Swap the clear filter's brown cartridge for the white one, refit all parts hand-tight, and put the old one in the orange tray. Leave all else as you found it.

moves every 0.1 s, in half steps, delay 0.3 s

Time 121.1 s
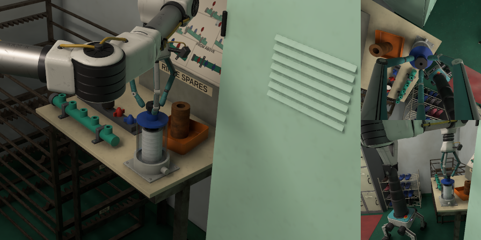C530 R492687592500600500438500422044t500472699i525514699m476515699e467621507

R496498500500360500500
R497498501500360500500
R496498503500360500500
R497496501500360500500
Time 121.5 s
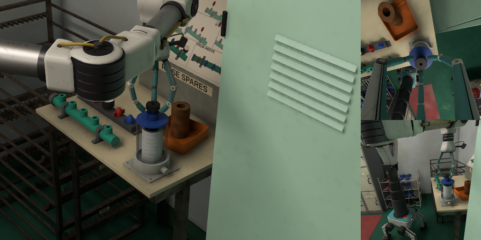C530 R492687592500600500506500400045t500471699i525514699m476515699e467620506

R496498503500360500500
R497498501501360498500
R497498501501360498500
R497496501501360498500
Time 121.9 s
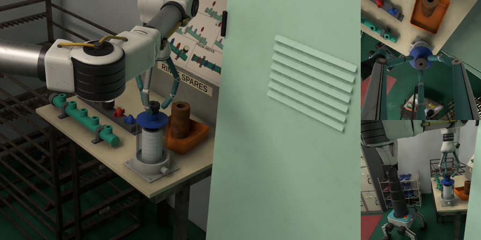C530 R492687592500600500577500437045t500471699i525514699m476515699e467620507

R497496501498360499500t500502500i498499500m502498500e500496500
R497498501498360499500t500504500i496498500m504497500
R497498501498368499500t500504500
R497498501500406500500t500504500i496498500m504498500
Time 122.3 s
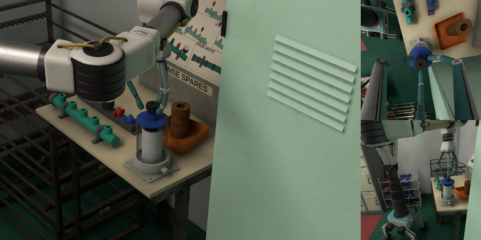C530 R492687592500600501599500514045t500471699i525514699m476515699e467621506

R497498501500450500500t500504500i496498500m504498500
Rt500500501i496498500m500501500
Rt500503499i495497499m505498499
Rt500513496i484490494m517491494
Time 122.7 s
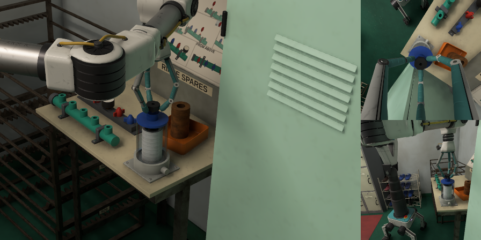C530 R492687592500600500562500579036t500475699i521512699m479512699e467620507

R497498501500508500500t500519493i479487491m524487491
R496498500500544500500t500517495
R495496502500584500500m522488492
R496496503500616500500i479488492m521488492e500498500
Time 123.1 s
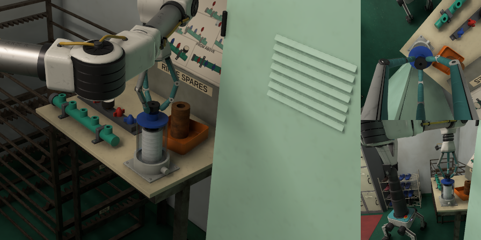C530 R492687592500600500556500583032t500477699i518511699m480511699e467620507

R496496503500628500500
R496496503500630500500t500518494i476486490m525486490
R496496503500632500500t500516495i479487492m521488492
R496496503500632500500
